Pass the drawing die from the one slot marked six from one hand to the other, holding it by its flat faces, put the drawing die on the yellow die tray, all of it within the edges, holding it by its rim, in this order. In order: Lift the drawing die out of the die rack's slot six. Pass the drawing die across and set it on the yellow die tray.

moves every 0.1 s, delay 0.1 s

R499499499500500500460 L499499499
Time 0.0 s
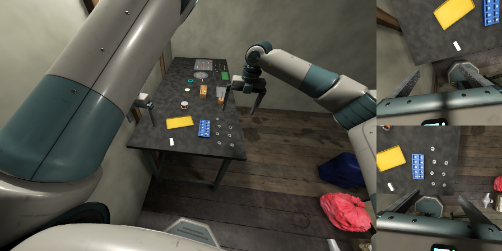C547 R561607375500600500597500476128e615555311 L438621368500600500597500476128e489498328

R495505501500500500460
R489515504500499500460
R480528508500499500460
R472539512500498500460
R466547515500498500479
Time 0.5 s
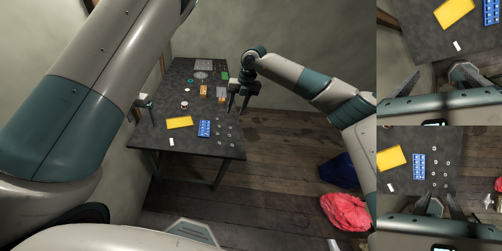C547 R558613377500600500597500476040e613557312 L438621368500600500597500476128e489498328

R461552517501497500500 L500500499
R460554518
R460556518501497500500
R460556518
R461557517501497500500
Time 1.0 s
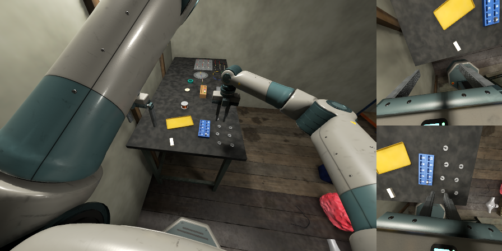C547 R543633384500600499598500480030e600567318 L438621368500600500597500476128e489498327

R464557516
R468557514501497500500
R475552511
R483544507501498500500
R491531504
